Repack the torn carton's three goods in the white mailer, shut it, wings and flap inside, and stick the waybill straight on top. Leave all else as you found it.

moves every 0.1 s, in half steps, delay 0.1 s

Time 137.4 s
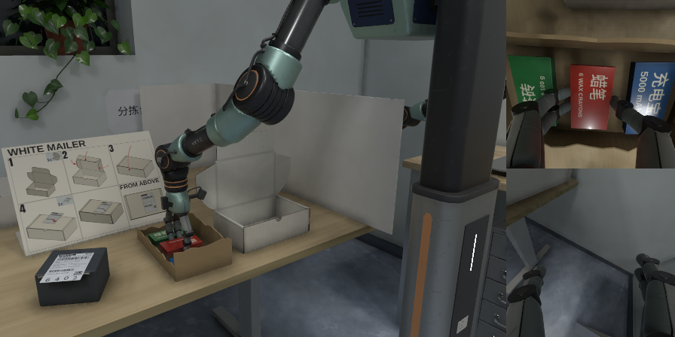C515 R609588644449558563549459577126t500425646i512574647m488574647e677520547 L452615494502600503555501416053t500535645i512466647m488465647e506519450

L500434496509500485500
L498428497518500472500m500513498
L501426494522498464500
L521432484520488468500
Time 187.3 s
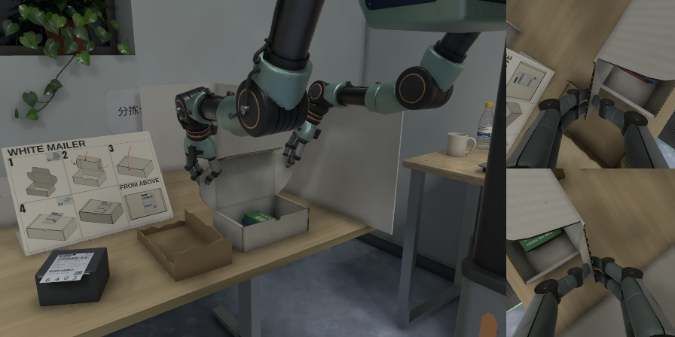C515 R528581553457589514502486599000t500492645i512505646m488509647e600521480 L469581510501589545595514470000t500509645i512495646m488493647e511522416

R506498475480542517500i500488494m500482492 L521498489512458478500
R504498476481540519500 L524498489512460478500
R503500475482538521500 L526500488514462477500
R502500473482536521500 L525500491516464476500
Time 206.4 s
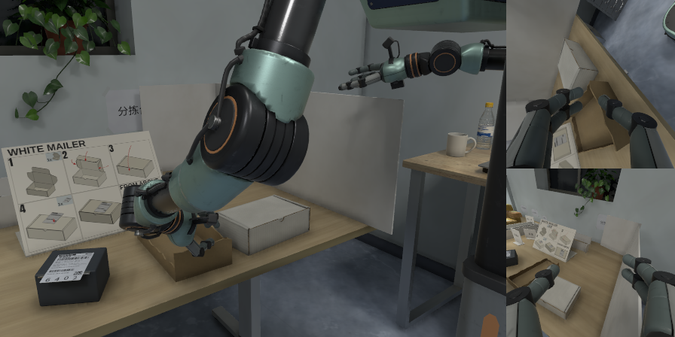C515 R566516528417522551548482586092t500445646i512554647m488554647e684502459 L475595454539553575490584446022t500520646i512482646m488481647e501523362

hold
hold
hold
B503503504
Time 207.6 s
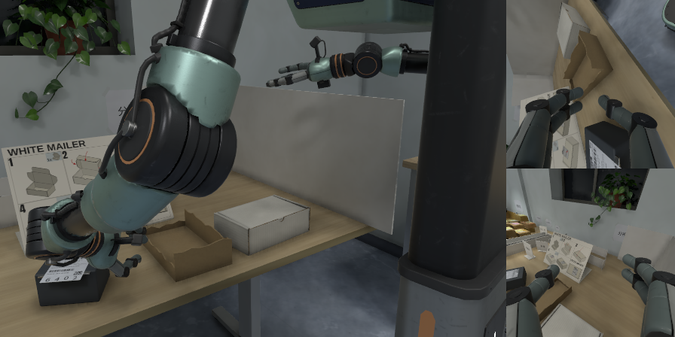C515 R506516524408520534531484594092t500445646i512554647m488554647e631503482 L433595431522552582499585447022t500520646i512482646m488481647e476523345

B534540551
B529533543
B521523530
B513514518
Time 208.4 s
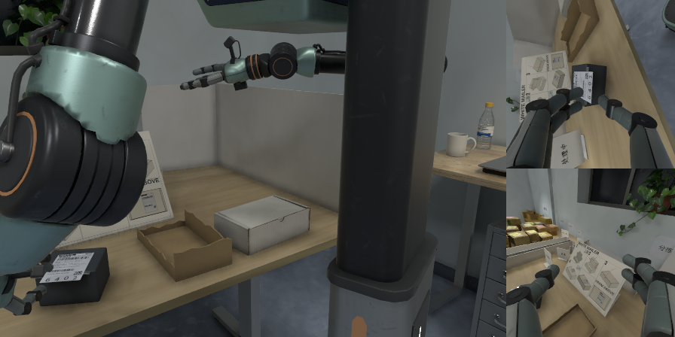C515 R465516511404520519516484597092t500445646i512554647m488554647e599503490 L408595408508552585507585447022t500520646i512482646m488481647e465523332

hold
R493500497500500500500
hold
hold
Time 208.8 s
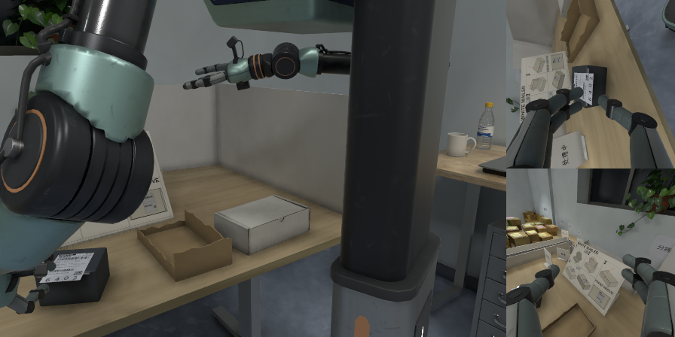C515 R464516511404520519516484597092t500445646i512554647m488554647e599503490 L407595408508552585508585447022t500520646i512482646m488481647e465523332

hold
L502514515506500501500
L499532529511500502500
L497542540514502503500
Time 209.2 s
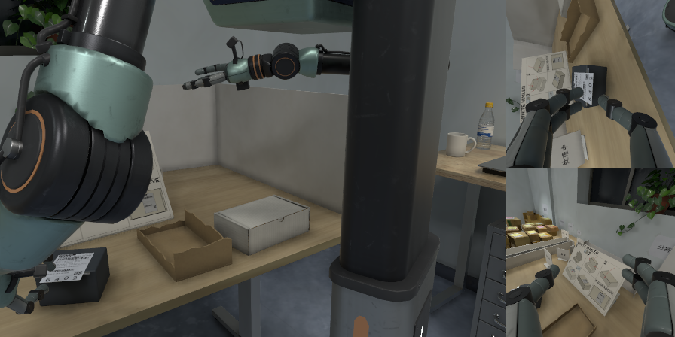C515 R465516511404520519516484597092t500445646i512554647m488554647e599503489 L407597410508550586507586450022t500520646i512482646m488481647e463524337

L497540540513502501500
L499530539510502501500
L498520534506500501500
L497508533504500502500
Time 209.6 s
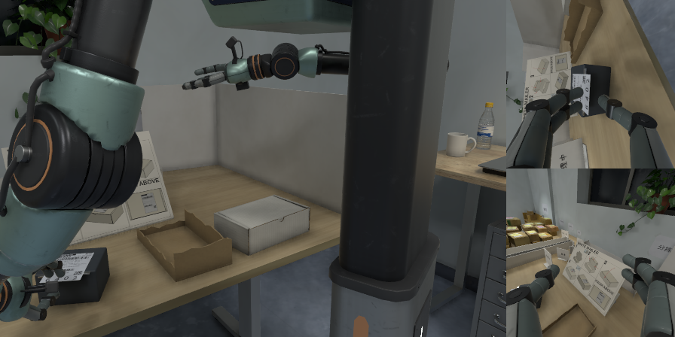C515 R464516512404520519516484597092t500445646i512554647m488554647e599503490 L406605420509542590506590458022t500520646i512482646m488481647e457526350

L498502530
L498502530
L497500528
L499500517
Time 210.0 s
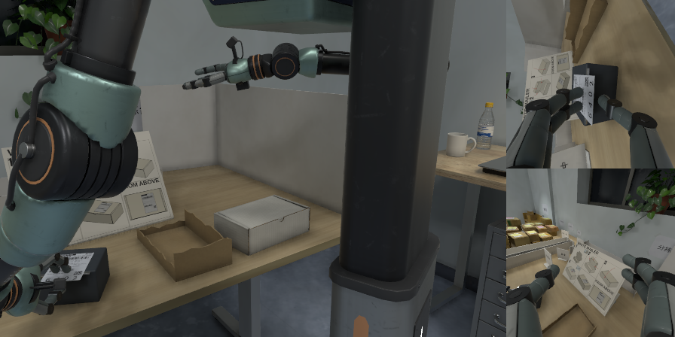C515 R464516511404520519516484597092t500445646i512554647m488554647e599503489 L406606426508541591505591458022t500520646i512482646m488481647e454526355

hold
hold
L501498497
Lt500495500i500503500m500504500
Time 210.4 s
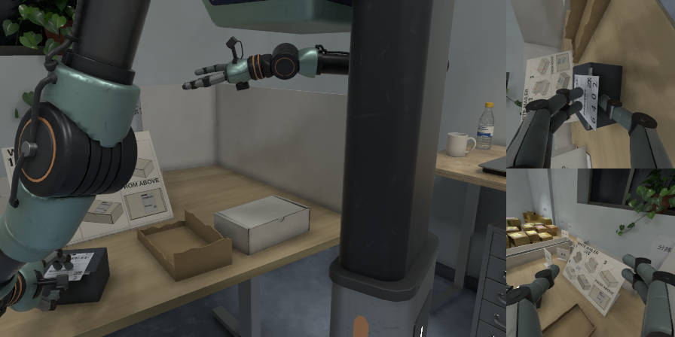C515 R464516512404520519516484597092t500445646i512554647m488554647e599503489 L406606427508541591505591458022t500520646i512482646m488481647e454526356

Lt500494500i500504500m500505500
Li500504500m500505500
Lt500494500i500504500m500505500
Lt500494500i500504500m500505500
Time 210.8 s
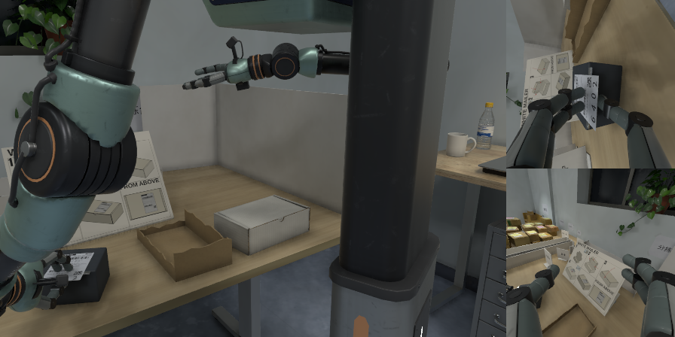C515 R464516512404520519516484597092t500445646i512554647m488554647e599503490 L405606427508541591505591458011t500514646i512485646m488486647e454526356

Lt500494500i500504500m500505500
Lt500494500i500504500m500505500
Lt500495500i500504500m500505500
L501496497i500504500m500506500
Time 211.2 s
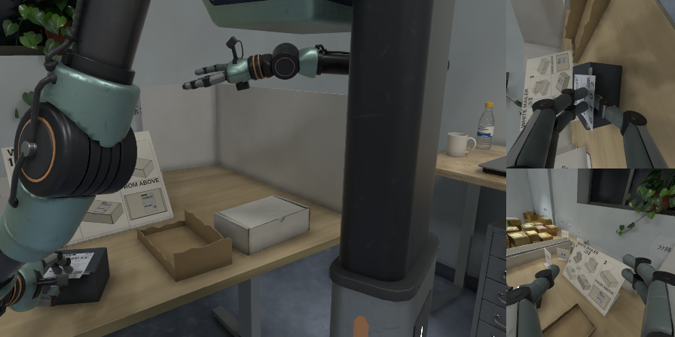C515 R464516511404520519516484597092t500445646i512554647m488554647e599503489 L405606427508541591505591458001t500508646i512489646m488490647e454526356

L501484494t500499499i500505500m500501499
L502470489t500500499i500505500
L504460483t500495498i500501499m500504498
L504454481t500491497i500504498m500507498
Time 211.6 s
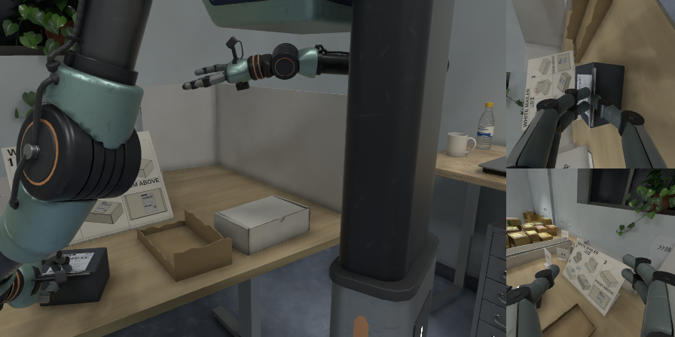C515 R464516512404520519516484597092t500445646i512554647m488554647e599503490 L405602426508542591505591458000t500508646i512492647m488492646e459527350

L506444475t500487494i500506496m500510497
L504434473t500488494i500508496
L506428472m500509496
L504428476502498499500
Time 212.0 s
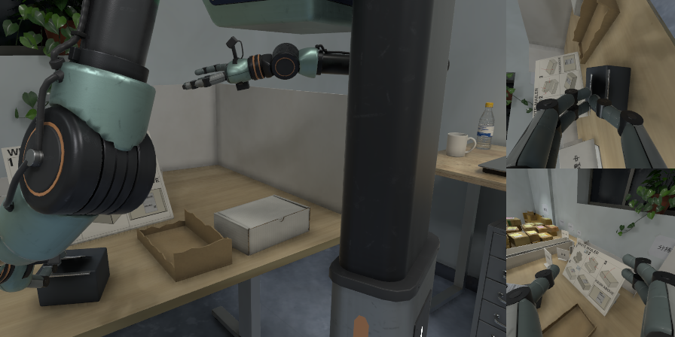C515 R464516511404520519516484597092t500445646i512554647m488554647e599503489 L406588420508542590505590458000t500505646i512492646m488493647e464525338

L496438493502490499500
L486454516503478501500m500509496
L480478532503466501500
L476496534502458499500
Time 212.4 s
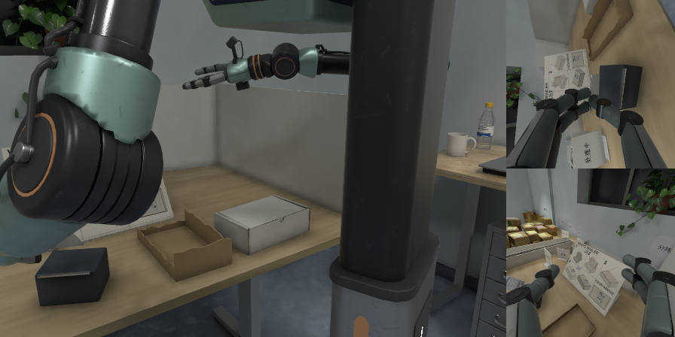C515 R464516511404520519516484597092t500445646i512554647m488554647e599503490 L404579421498541591510591459000t500506646i512492646m488493647e470524333

L478502526502462499500
L485500517503472501500
L493498507503486501500
hold
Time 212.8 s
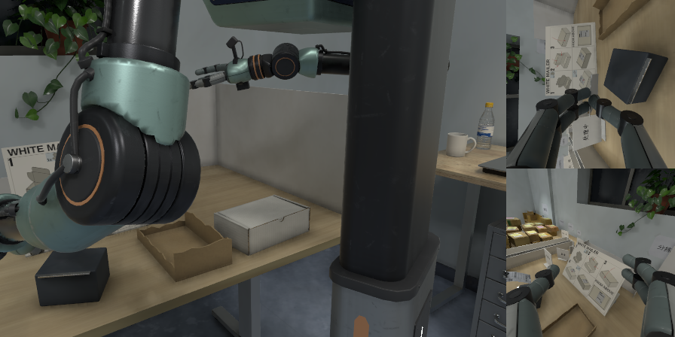C515 R464516512404520519516484597092t500445646i512554647m488554647e599503490 L399579427477540589520591464000t500506646i512492646m488493647e476526336

L501500497
hold
hold
B499497501
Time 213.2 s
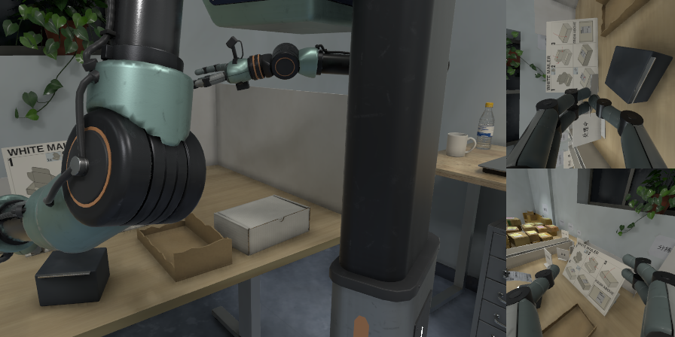C515 R464516511404520519516484597092t500445646i512554647m488554647e599503490 L399579426476540589520591464000t500506646i512492646m488493647e476526336

B497491501
B495484502
B493477503
B491470505
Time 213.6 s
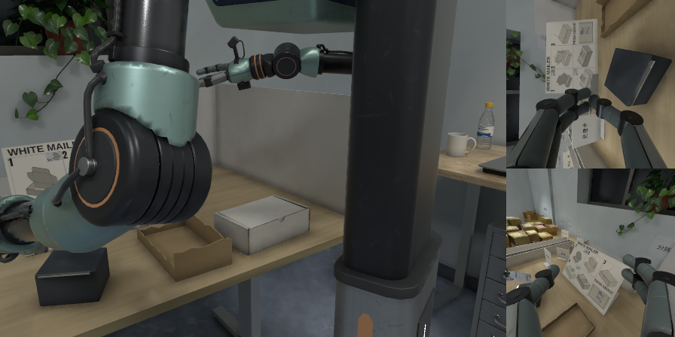C515 R468516514404520518515484598092t500445646i512554647m488554647e603503494 L403579429476540589520591465000t500506646i512492646m488493647e481526339

B488464506
B487459506
B485454507
B484449508
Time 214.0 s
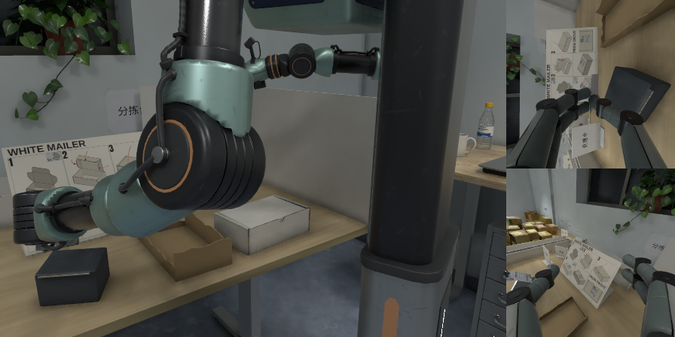C515 R478516523403520517514484598092t500445646i512554647m488554647e616503506 L415579437475540588521591465000t500506646i512492646m488493647e496526350

B483444509
B482440509
Li500507497m500510495 B480436510
B479433510
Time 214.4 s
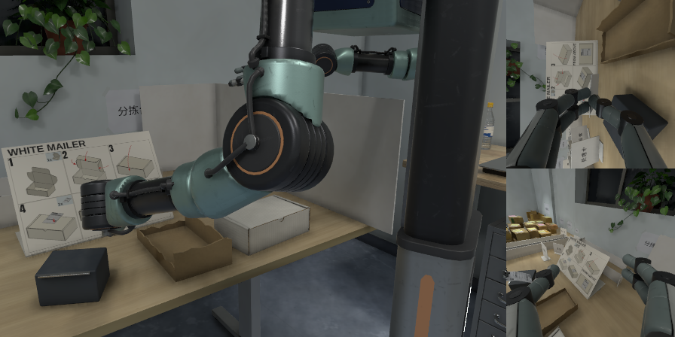C515 R495516538403520514511484598092t500445646i512554647m488554647e634503525 L434579450472540588522591465000t500506646i512492646m488493647e518526365

B479432510
B478431511
B478429512
B478429511
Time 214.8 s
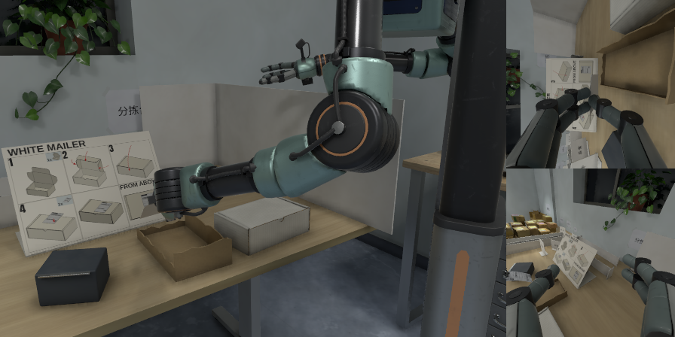C515 R517516558403520511508484598092t500445646i512554647m488554647e653503548 L460579468469540586523591466000t500505646i512492646m488494646e543526384

B478428511
B478429511
B478430511
B479434510
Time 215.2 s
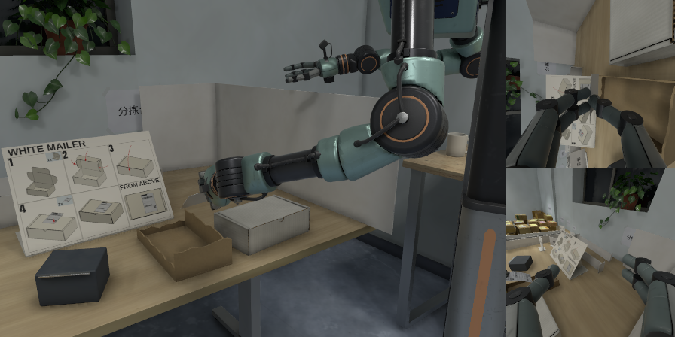C515 R534516575402520508505484599092t500445646i512554647m488554647e673503571 L479579483467540585524591467000t500505646i512492646m488494646e568526404

B480436510
B482441509
B482444508
B484450508
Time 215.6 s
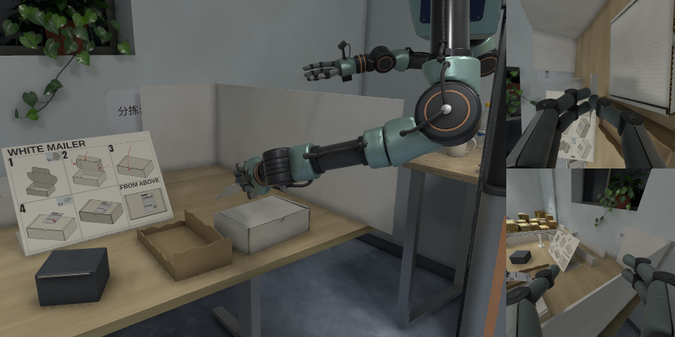C515 R553516595402520505502484599092t500445646i512554647m488554647e689503592 L501579501464540584525591467000t500505646i512492646m488494646e589526422

B485453507
B488460506
B489466505
L497500495 B491472505
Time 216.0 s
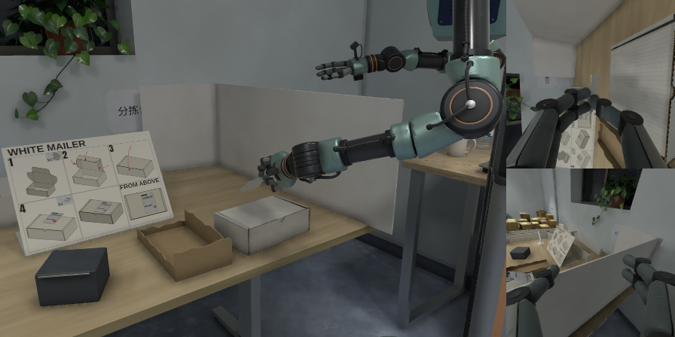C515 R563516606402520503500484599092t500445646i512554647m488554647e700503606 L512579511463540584525591468000t500505646i512492646m488494646e603526435

B493478504
B496485502
B497491501
hold
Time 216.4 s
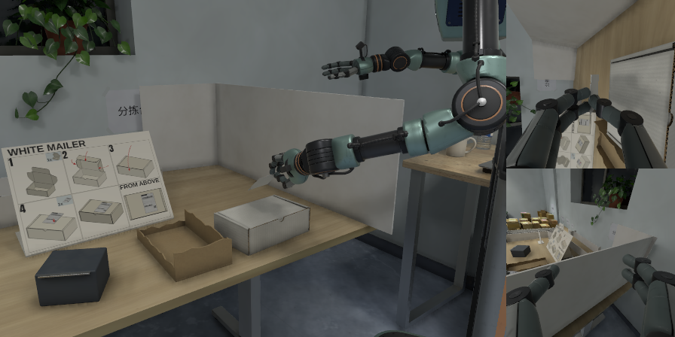C515 R568516611402520502499484599092t500445646i512554647m488554647e704503612 L518579516462540583525591468000t500505646i512492646m488494646e608526440

hold
hold
L491520494500494500500
L486542492497490499500
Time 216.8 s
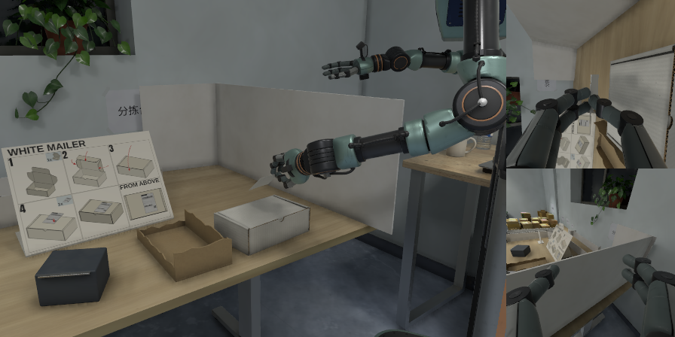C515 R568516611402520502499484599092t500445646i512554647m488554647e704503612 L518579516462540583526591468000t500505646i512492646m488494646e608526441

L486550492497490499500
L492544491497492499500
L501540487
L509534487500498500500
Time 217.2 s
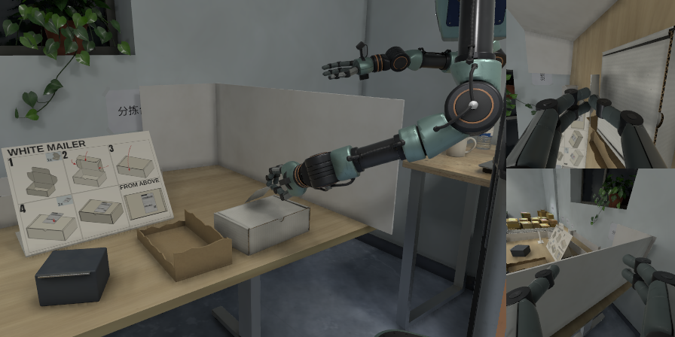C515 R568516611402520502499484599092t500445646i512554647m488554647e704503612 L515590514456541580528591468000t500505646i512492646m488494646e606527445

L511530488
L511530488
L511530488
L511526491
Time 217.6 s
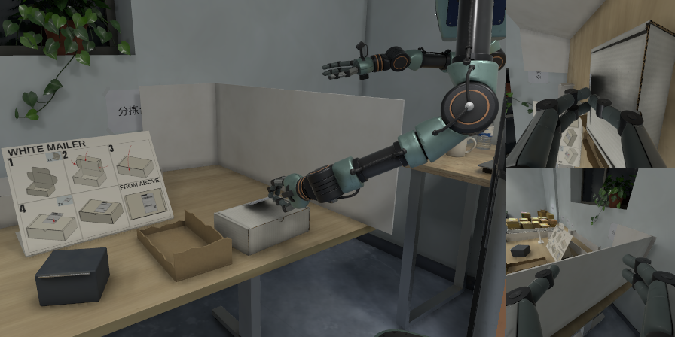C515 R568516611402520502499484599092t500445646i512554647m488554647e704503612 L517596512456541580528591469000t500505646i512492646m488494646e605527446

L506516494
hold
hold
hold
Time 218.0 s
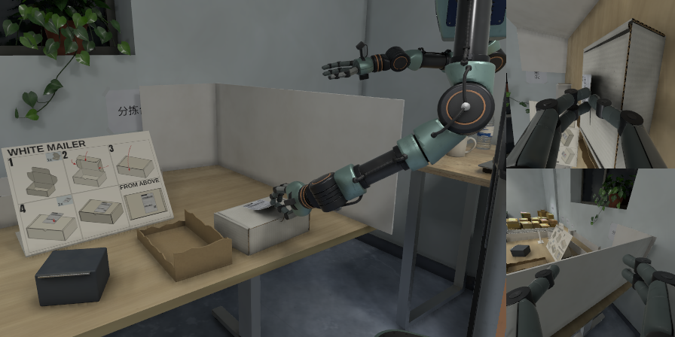C515 R568516611402520502499484599092t500445646i512554647m488554647e704503612 L518599511456541580528591469000t500505646i512492646m488494646e604528447

L501500497500504500500
L500500496500508500500
L498498497
Lt500492496i500505498m500508496
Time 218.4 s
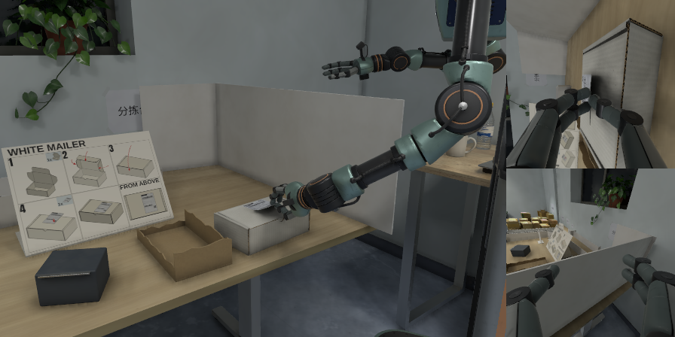C515 R568516611402520502499484599092t500445646i512554647m488554647e704503612 L517600511459541581527591468000t500505646i512492646m488494646e603527446

L500496500496502498500t500497499i500502499m500503499
L499494503494502494500t500501500i500499500m500499500
L498492504493500493500t500502500i500498500m500498500
L497492507493500493500t500503500i500497500m500496500
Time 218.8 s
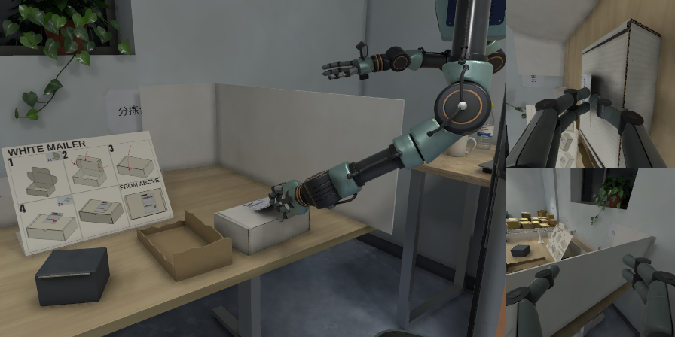C515 R568516611402520502499484599092t500445646i512554647m488554647e704503612 L517599511461545580530589464000t500507646i512491646m488493646e603527446

L495492508484500486500t500504500i500495500m500495500
L495492508475500480500t500515499i500488500m500488500
L494492506471500476500t500526498i500480500m500481500
L493494507471500476500t500534497i500474500m500475500
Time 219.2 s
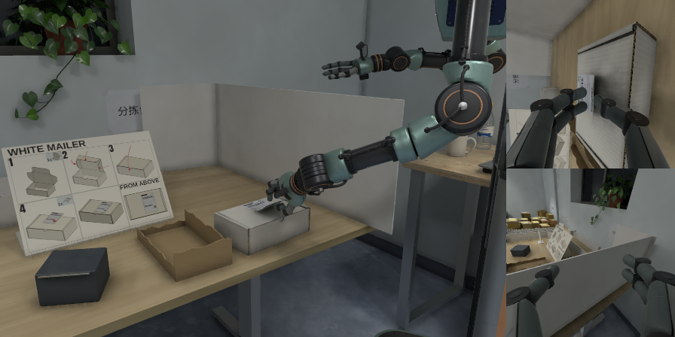C515 R568516611402520502499484599092t500445646i512554647m488554647e704503612 L516598513468562572540578451021t500520645i512481646m488483646e602528447

L493496507470500474500t500532496i500482500
L493498507471500473500t500524496m500488500
L493502507470500474500t500516498
L491504508468500473500
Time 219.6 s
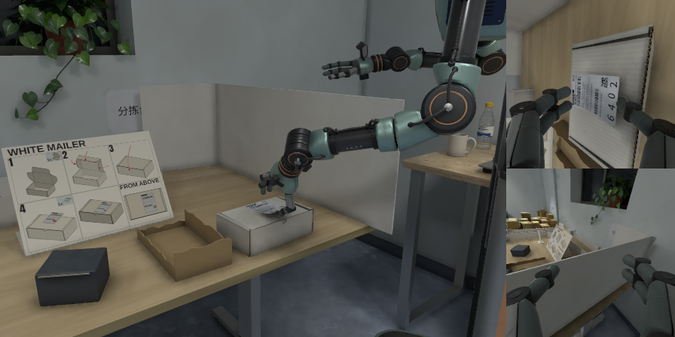C515 R568516611402520502499484599092t500445646i512554647m488554647e704503612 L514598515483583554554554435068t500549641i512463646m488464646e596528454

L492504510468500473500t500505501
L492504510470500474500t500501502
L492504510471500476500t500496503
L492502510471500476500t500489503
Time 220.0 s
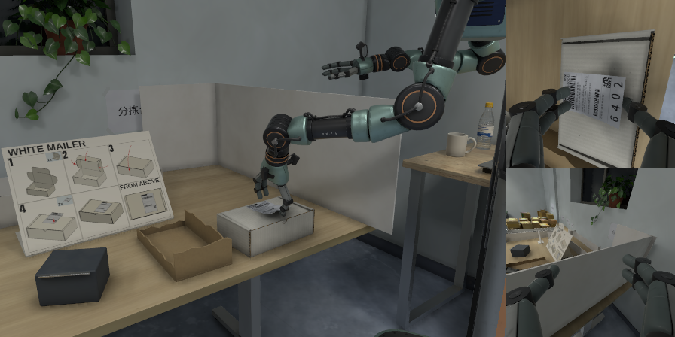C515 R567516611402520502499484599092t500445646i512554647m488554647e704503612 L513600516497593536561531427071t500551643i512463646m488463646e586527466

L492502510472500475500t500488502
L492504510473500477500t500490501
L493504507474500478500
L494502509475500480500
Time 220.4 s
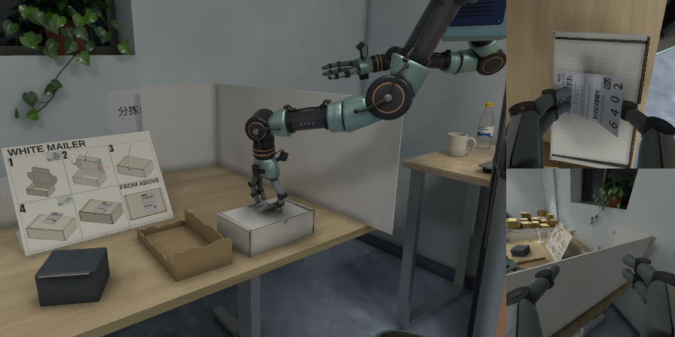C515 R568516611402520502499484599092t500445646i512554647m488554647e704503612 L511601518513598517564505423059t500540645i512463646m488463646e574522478

L497508502484500486500
L501514502492500495500t500499500
L503510498497500499500
hold
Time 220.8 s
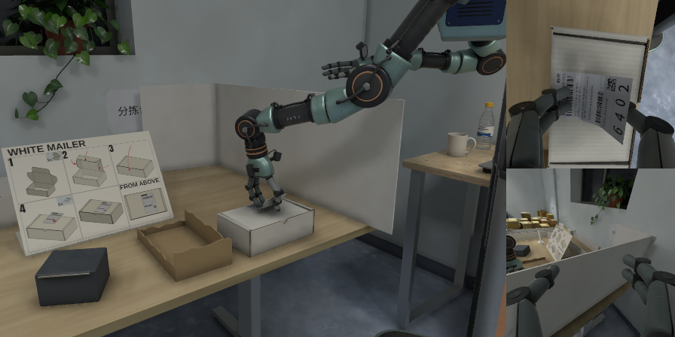C515 R568516611402520502499484599092t500445646i512554647m488554647e705503612 L510602519518598510564496423058t500539645i512463646m488465645e568518483

Lm500498501
Lm500498502
L504498495
L508488490498500497500m500497502
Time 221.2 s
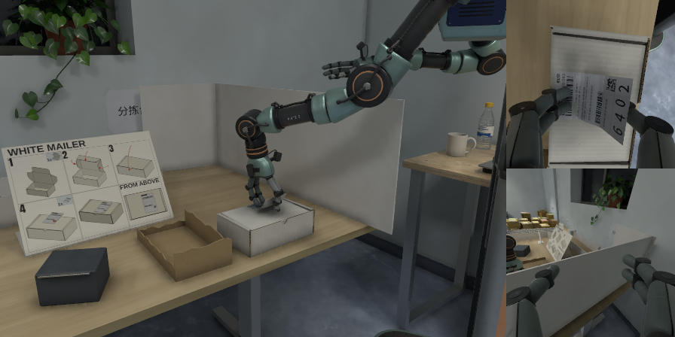C515 R568516611402520502499484599092t500445646i512554647m488554647e704503612 L511602519519598509564495423058t500538645i512463646m488463647e568518483

L520488475496500493500m500497502
L530494462493500493500m500500501
L527508468m500501499
L513516487m500502499
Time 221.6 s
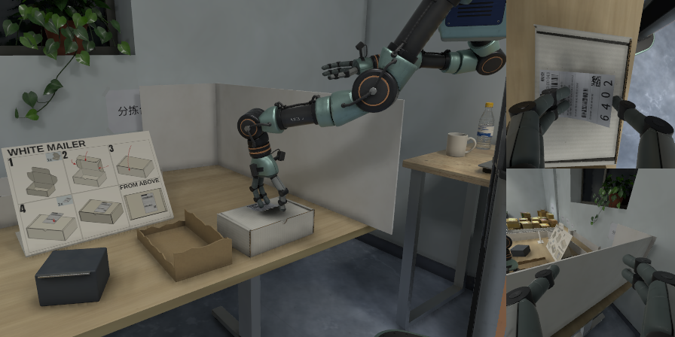C515 R568516611402520502499484599092t500445646i512554647m488554647e704503612 L515601513522597506564490424059t500538645i512463646m488462647e572521480

L505514497499500498500
Lm500502500
hold
L506508494
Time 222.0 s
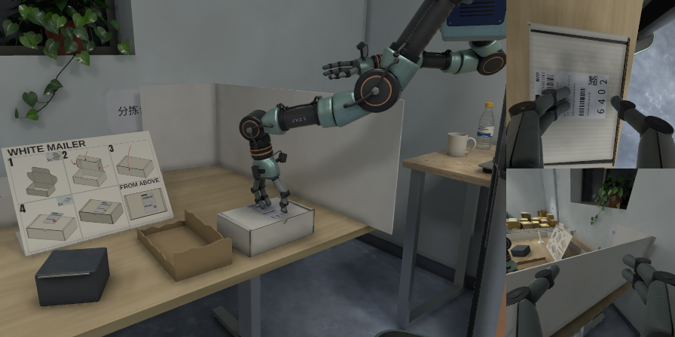C515 R568516612402520502499484599092t500445646i512554647m488554647e704503612 L515602514521597506564491423058t500538645i512463646m488463645e572520480

L506498494
L510490489m500501502
L527490468
L544496451
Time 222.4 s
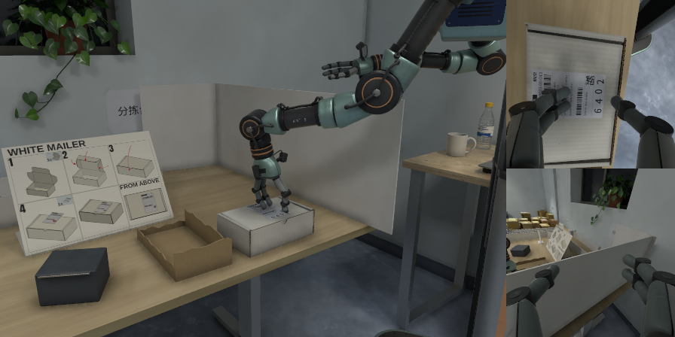C515 R567516611402520502499484599092t500445646i512554647m488554647e704503612 L517601511523597506564490424058t500538645i512463646m488463647e575522477

L538510459m500500499
L515518483m500499499
L501514497
L501510497
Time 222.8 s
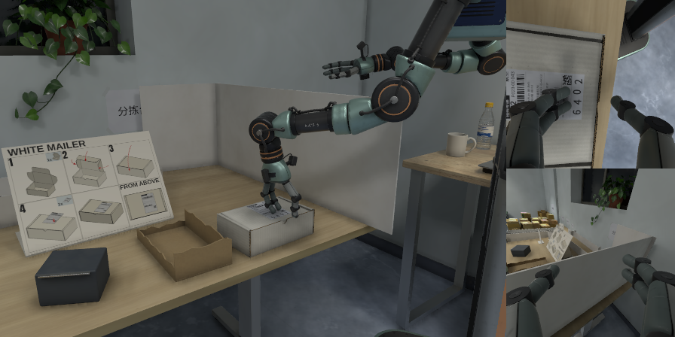C515 R568516611402520502499484599092t500445646i512554647m488554647e704503612 L521602506522597506564491423057t500538645i512463646m488465645e579525473

Lm500498502
Lm500497502
Lm500496502
Lm500495502
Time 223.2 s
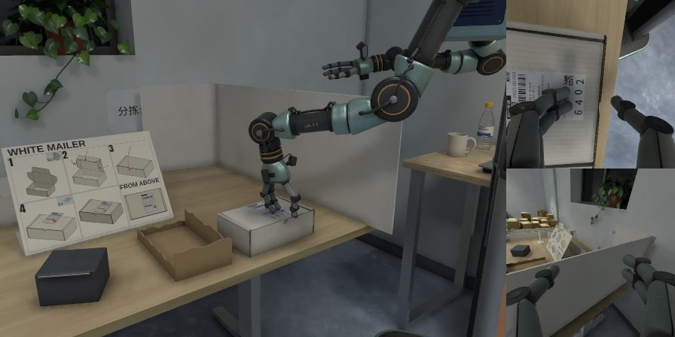C515 R568516611402520502499484599092t500445646i512554647m488554647e704503612 L521602506522597506564491423057t500538645i512463646m488466645e579525473

L503506493m500494502
L503496493m500494503
L506488491
L513488487499502498500m500495502
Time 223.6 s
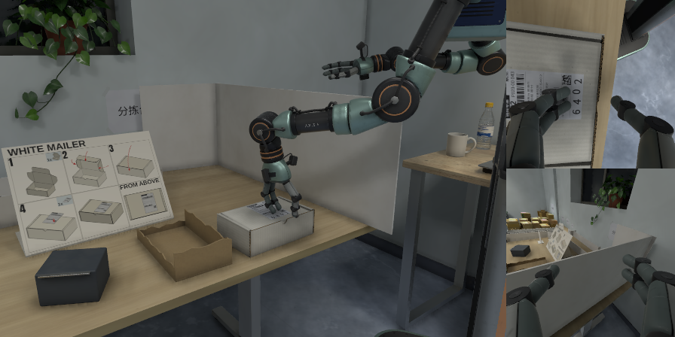C515 R568516611402520502499484599092t500445646i512554647m488554647e704503612 L522601505522597506564490423059t500538645i512463646m488461648e580525472

L520494483m500501500
L518508487500502500500m500503499
L507518496
L502516499
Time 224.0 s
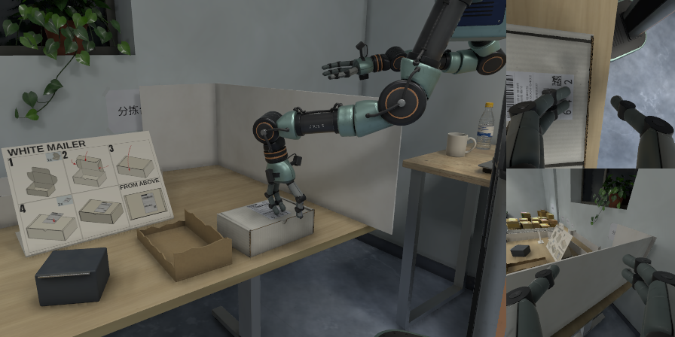C515 R568516611402520502499484599092t500445646i512554647m488554647e704503612 L524602503522597506563491423058t500538645i512463646m488463646e583526471

Lm500501500
hold
hold
hold
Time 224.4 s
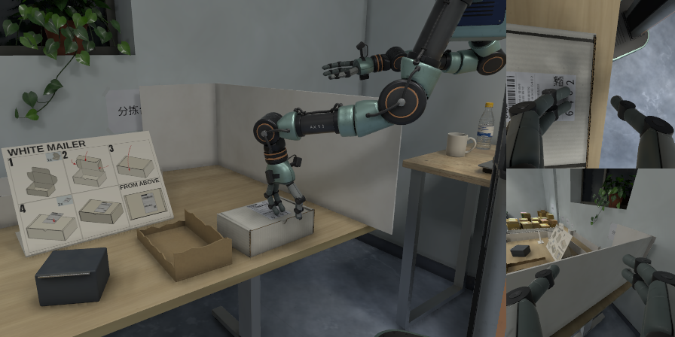C515 R568516611402520502499484599092t500445646i512554647m488554647e704503612 L524602504521598506563491422058t500538645i512463646m488464646e583526470

Lm500499501
L506506494499500498500
L508488490505500504500
L512466485514498510500t500501500i500499500m500498501
L512452485519494514500
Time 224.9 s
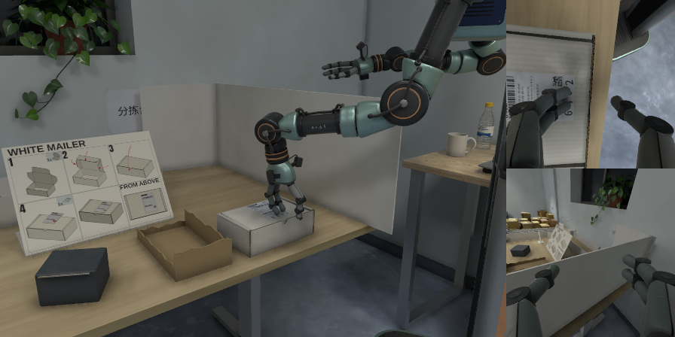C515 R567516611402520502499484599092t500445646i512554647m488554647e704503612 L525599502517598511563497423059t500538645i512463646m488463647e587528466

L516452488521486515500t500504500i500496500m500496500
L517464496520472513500t500504500i500496500
L515478502518462510500t500504500i500496500m500496500
L513484506516456506500t500505500i500494500m500495500
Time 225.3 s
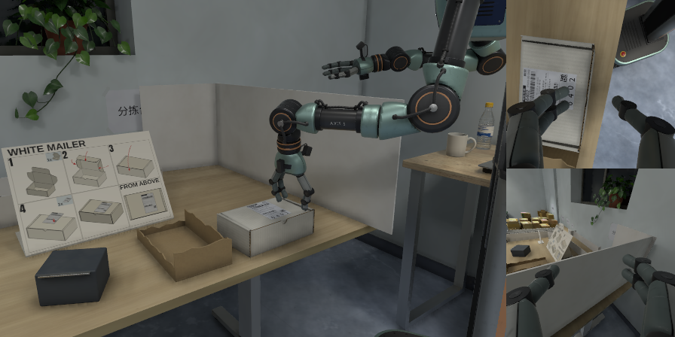C515 R568516611402520502499484599092t500445646i512554647m488554647e704503612 L528592501504596526575514436066t500542645i512459646m488459647e597528454

L513486506518454505500i500496500
L515484502519454507500t500507500i500493500m500493500
L519484500519452507500t500503500i500497500m500497500
L519484500516454506500t500508500i500492500m500492500
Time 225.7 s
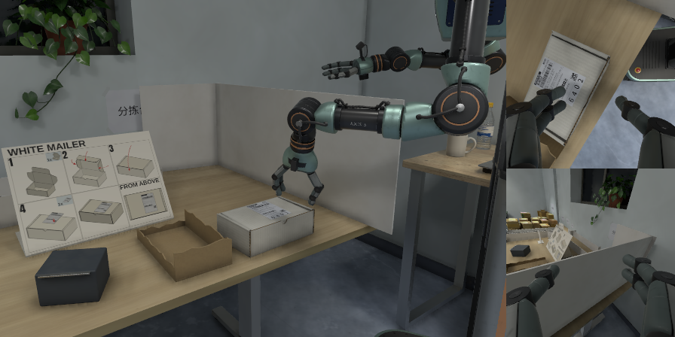C515 R567516611402520502499484599092t500445646i512554647m488554647e704503612 L530589503491593536590523463076t500547645i512454646m488454647e607528446

L519484500518454505500t500503500i500496500m500497500
L518482498518454505500t500507500i500493500m500493500
L518482495519454504500t500504500
L518484495520454502500
